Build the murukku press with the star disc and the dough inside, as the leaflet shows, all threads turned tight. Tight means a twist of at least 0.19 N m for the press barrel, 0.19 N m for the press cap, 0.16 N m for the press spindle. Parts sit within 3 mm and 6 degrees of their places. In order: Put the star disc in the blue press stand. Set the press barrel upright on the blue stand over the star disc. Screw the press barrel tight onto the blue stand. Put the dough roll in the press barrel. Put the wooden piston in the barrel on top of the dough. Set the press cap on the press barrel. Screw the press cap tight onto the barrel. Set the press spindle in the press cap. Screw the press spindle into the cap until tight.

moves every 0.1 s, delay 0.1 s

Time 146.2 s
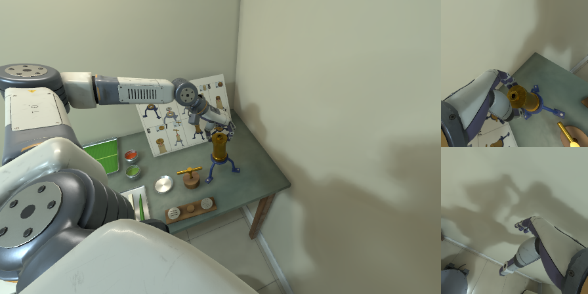C547 R575541246500600500593500537096t515488623i521606624m504606625r487607622l472604602e583486159 L497621374499600501401499487053t514486624i524419625m506419625r490457556l478458551e404550335 E539547

L499500500499543500500e525498517
L499501500499549500500
L499501500499555500500
L499501500499561500500e552500526
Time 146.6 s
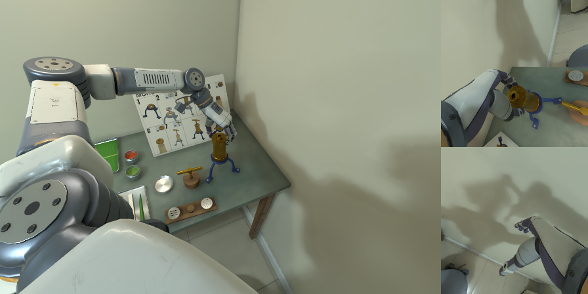C547 R575541246500600500593500537096t515488623i521606624m504606625r487607622l472604602e583486159 L497621374500600501413499550053t514486624i524419625m506419625r490457556l478458551e413550341 E539547

L500500500499562501500
L500500500500563501500t503480497
L500501500500561500500e549499513
L499500499500561500500
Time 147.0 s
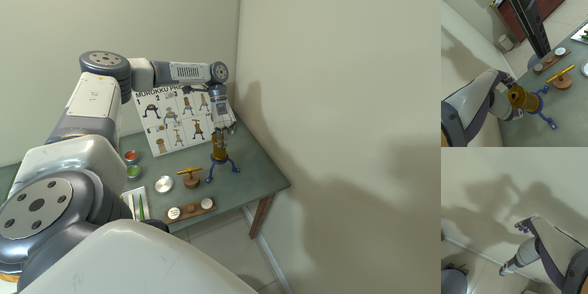C547 R575541246500600500593500537096t515488623i521606624m504606625r487607622l472604602e583486159 L497621374501600501484500599053t513487624i524419625m506419625r490457556l478458551e434551350 E539547

L499500499500561501500e537494506
L499500500500556501500
L499500500500544501500
L499500500500528500500
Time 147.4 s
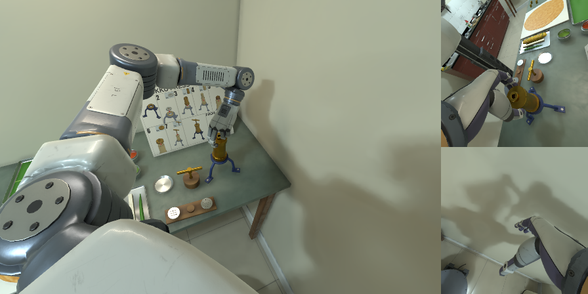C547 R575541246500600500593500537096t515488623i521606624m504606625r487607622l472604602e583486159 L497621374501600500561500580053t514488624i523420625m506420625r490457556l478458551e449549353 E539547

hold
L499500500500503500500
hold
Lt503478497i499510499
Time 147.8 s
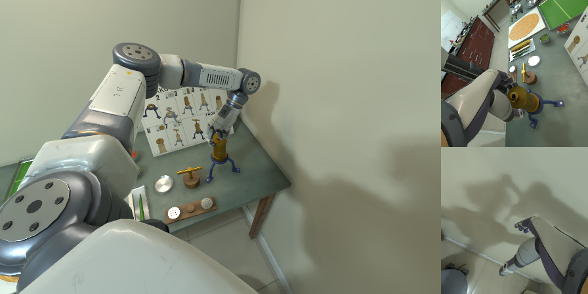C547 R575541246500600500593500537096t515488623i521606624m504606625r487607622l472604602e583486159 L497621374501600500574500567053t514488624i523420625m506420625r490457556l478458551e451548354 E539547

Lt502484498i499507499m500507498
L499500500500498500500t500495500i500502500m500502500
Lt500501500i500499500m500499500
L499500500500498500500t500503500i500497500m500497500
L500500500500496500500t500503500i500496500m500496500
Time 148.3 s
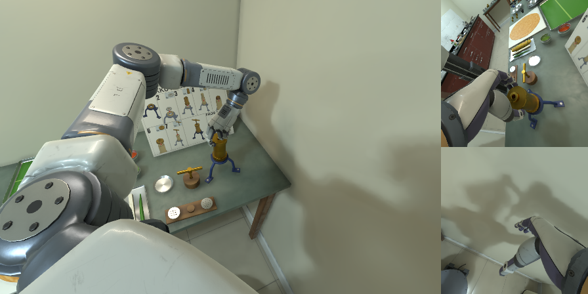C547 R575541246500600500593500537096t515488623i521606624m504606625r487607622l472604602e583486159 L497621374500600500573500568056t514490624i523419625m506419625r490457556l478458551e451548354 E539547

L500500500500491500500e500497500
L500500500500483500500i500498500m500498500
L500500500500467500500t501500500r500501502l500501501
L500501500500452500500m500499500r500502506l501502505
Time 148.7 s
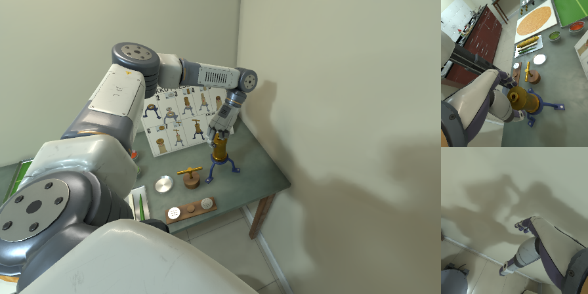C547 R575541246500600500593500537096t515488623i521606624m504606625r487607622l472604602e583486159 L497622374500600500560500580062t514493624i523416625m506416625r490457556l478459551e450548354 E539547

L500500501500444500500t501499500r500502504l500501504e471505495
L499500500500442499500r500503504l500501503
Re500500500 L499499500500443499500r500502504l500500502e457500490
L499500500500442499500
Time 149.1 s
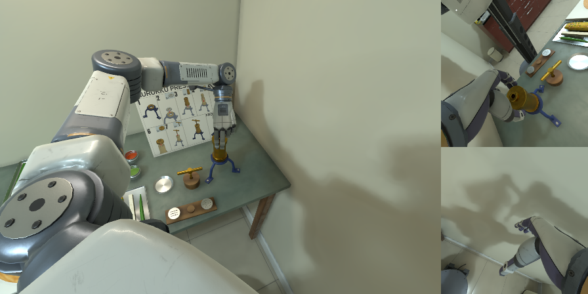C547 R575542246500600500593500537096t515488623i521606624m504606625r487607622l472604602e583486159 L497622374500600500486499599062t515492624i523416625m506415625r490460562l478460555e440551352 E539547

L501499500500442499500l501500502
Re500501500 L500500499500443499500r500499501e451498479
L500500499500443499500r500499501l500500502
L500499499500445499500r500499501l500500502
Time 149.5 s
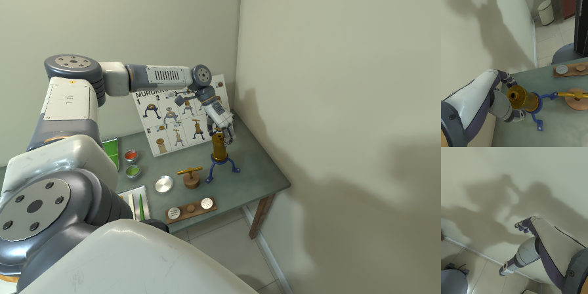C547 R575541246500600500593500537096t515488623i521606624m504606625r487607622l472604602e583486159 L497622374499600500418499557062t515492624i523415625m506415625r490460564l479461558e420550345 E539547

L500499499501451499500r500500501
L501499500501458500500
L501500500500461500500
L501500500500464499500
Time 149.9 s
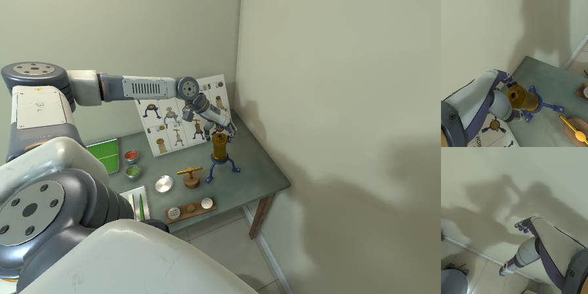C547 R575541246500600500593500537096t515488623i521606624m504606625r487607622l472604602e583486159 L497621374499600500400499493062t515492624i523415625m506415625r490460566l479461559e406551337 E539547

L500501499500466499500
L500500499500466500500
L500499500500465500500
L501499500500463500500
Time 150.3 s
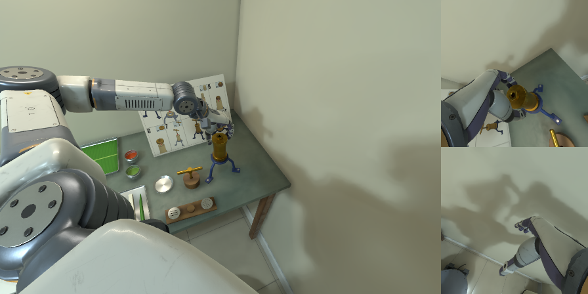C547 R575541246500600500593500537096t515488623i521606624m504606625r487607622l472604602e583486159 L497622374499600500416499446062t515492624i523415625m506415625r490460566l479461559e402551333 E539547

L501500501501463500500
L500500501501458500500e518496513
L500500501500451500500
L501500501500447500500
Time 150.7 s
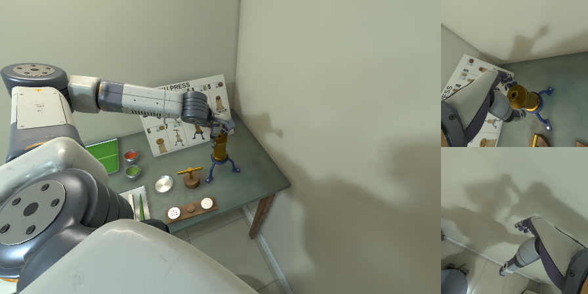C547 R575541246500600500593500537096t515488623i521606624m504606625r487607622l472604602e583487159 L497622374500600500457500410062t515492624i523415625m506415625r490460566l479461559e406551336 E539547

L501501501500443500500e548495528
L501500501500442501500
L500499501500442501500
L500500500499443501500e551503518
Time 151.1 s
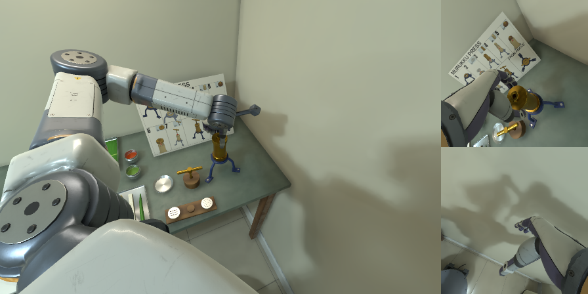C547 R575541246500600500593500537096t515488623i521606624m504606625r487607622l472604602e583486159 L497621374501600500535500406062t515492624i523415625m506415625r490460566l479461559e423549347 E539547

Re499498500 L500501499499443501500
L500501499499447501500e538506510
L500501499499455501500
L501499500500470500500e517498504
